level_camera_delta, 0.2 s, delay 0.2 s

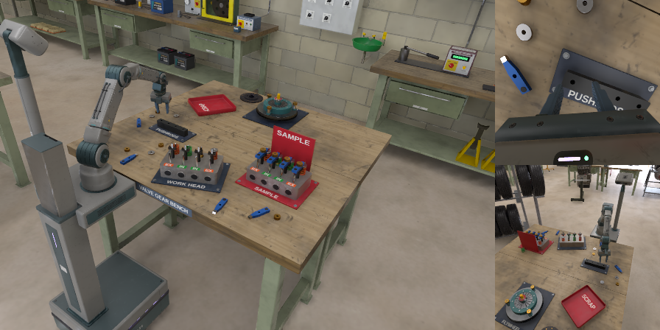R -445 972 2015, 3 99 16, 99 -1 -13, 48. Base. Camera 2050, 3 55 83, 100 -6 0

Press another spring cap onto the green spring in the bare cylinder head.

R438526580502499500500 B500500500
